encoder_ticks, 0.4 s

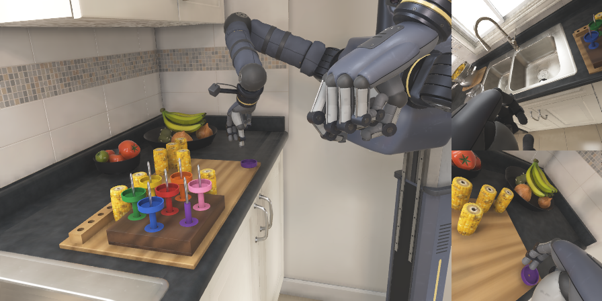R joints 120 33 -121 126 -82 101 -8, 395 -213 134, 0 0 -100, 4 -100 0, 62, tips 15 8 124, 24 85 125, 7 85 126, -10 41 65, -22 39 59. L joints 115 89 -81 108 94 -85 11, 441 440 307, 0 0 -100, -99 17 0, 6, tips 17 -32 106, 18 -63 108, 7 -43 74, -10 -40 66, -22 -39 60. Torso joints 732. Base. Camera 684 791 437, -23 -92 -31, -96 26 -6
3416,2419,666,3484,1114,3198,1956,62,15,8,124,24,85,125,7,85,126,-10,41,65,-22,39,59,3353,3063,1128,3280,3122,1076,2172,6,17,-32,106,18,-63,108,7,-43,74,-10,-40,66,-22,-39,60,732,0,0,2048

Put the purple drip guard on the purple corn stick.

3448,2580,584,3583,1109,3211,2051,62,15,9,124,24,85,125,7,85,126,-10,41,66,-22,39,59,3353,3063,1128,3279,3122,1075,2172,6,17,-32,106,18,-62,108,7,-44,73,-10,-40,66,-22,-40,59,732,0,0,2048
